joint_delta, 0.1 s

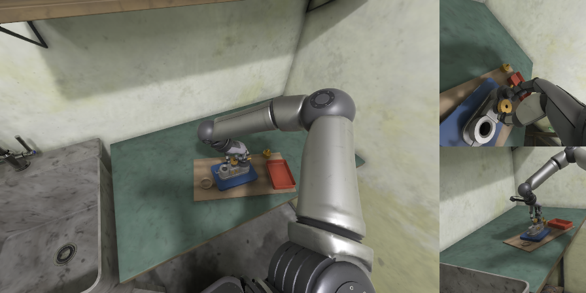R joints 122 47 37 104 -93 -90 152, 451 -299 111, 0 0 -100, -25 -97 -1, 34, tips 13 16 105, 20 63 106, 5 63 105, -9 33 55. Torso joints 774. Base. Head -30 48. Camera 119 -41 645, 58 -33 -74, -50 -87 0

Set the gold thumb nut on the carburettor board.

R450459522388636454634499t500500500i499500500m501500501r500500500 B500500500 E501500
